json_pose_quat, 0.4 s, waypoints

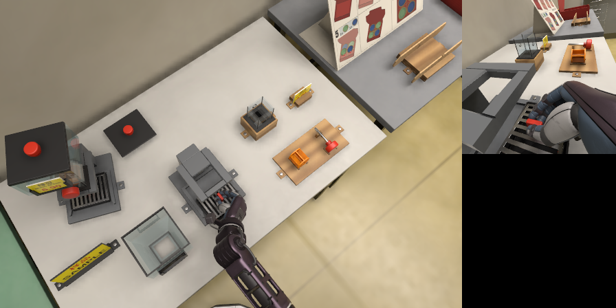R 381 -392 814, 75 -3 -66, -14 -98 -12, 4, tips 13 30 104, 20 48 105, 5 47 104, -8 36 48, -18 35 43. Base. Camera 183 -219 1791, 25 -27 -93, -75 -66 -1
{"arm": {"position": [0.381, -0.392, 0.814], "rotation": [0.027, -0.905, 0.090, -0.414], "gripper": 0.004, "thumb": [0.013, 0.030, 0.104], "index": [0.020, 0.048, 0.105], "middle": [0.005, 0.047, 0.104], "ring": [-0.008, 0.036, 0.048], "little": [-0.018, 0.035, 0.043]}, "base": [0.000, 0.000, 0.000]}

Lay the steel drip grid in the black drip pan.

{"arm": {"position": [0.384, -0.387, 0.806], "rotation": [-0.035, -0.911, 0.063, -0.407], "gripper": 0.000, "thumb": [0.013, 0.037, 0.102], "index": [0.020, 0.045, 0.104], "middle": [0.005, 0.042, 0.103], "ring": [-0.008, 0.035, 0.048], "little": [-0.018, 0.034, 0.044]}}
